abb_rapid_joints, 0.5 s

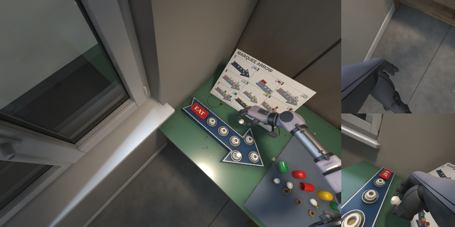R joints -17 50 89 96 -41 -48, 375 -449 926, 5 27 -96, 90 41 16, 19, tips 15 29 124, 22 63 126, 5 63 125, -12 43 56, -28 41 51. L joints -34 0 51 6 -32 0, -168 256 660, -79 -9 -61, -61 -3 79, 96, tips 15 12 123, 26 -105 124, 5 -106 125, -16 -106 122, -40 -102 103. Torso joints 646. Base. Camera 214 -15 1733, 35 -10 -93, -27 -96 0
T_ROB_R: MoveAbsJ [-17.0,50.0,88.9,95.6,-41.4,-48.5], vmax, fine, tool0;
T_ROB_R: g_MoveTo 19.0;
T_ROB_R: Set_thumb [15.3,29.2,124.0];
T_ROB_R: Set_index [21.9,63.4,125.7];
T_ROB_R: Set_middle [5.0,63.1,124.6];
T_ROB_R: Set_ring [-11.8,42.7,55.6];
T_ROB_R: Set_little [-27.8,40.6,50.8];
T_ROB_L: MoveAbsJ [-34.5,0.1,50.7,6.1,-31.8,-0.3], vmax, fine, tool0;
T_ROB_L: g_MoveTo 96.0;
T_ROB_L: Set_thumb [15.0,12.1,123.1];
T_ROB_L: Set_index [25.9,-105.5,124.4];
T_ROB_L: Set_middle [5.0,-106.2,125.3];
T_ROB_L: Set_ring [-16.1,-106.4,121.7];
T_ROB_L: Set_little [-39.7,-102.0,103.2];
Set_torso [646.1];
Set_base [0.0,0.0,0.0];

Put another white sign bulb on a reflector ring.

T_ROB_R: MoveAbsJ [-13.7,48.3,85.5,98.4,-47.9,-45.3], vmax, fine, tool0;
T_ROB_R: g_MoveTo 4.2;
T_ROB_R: Set_thumb [16.6,41.9,120.6];
T_ROB_R: Set_index [20.9,55.0,122.9];
T_ROB_R: Set_middle [5.0,59.0,123.0];
T_ROB_R: Set_ring [-11.6,42.3,55.8];
T_ROB_R: Set_little [-27.4,39.9,51.4];
T_ROB_L: Set_thumb [15.0,12.0,123.1];
T_ROB_L: Set_index [25.9,-105.4,124.4];
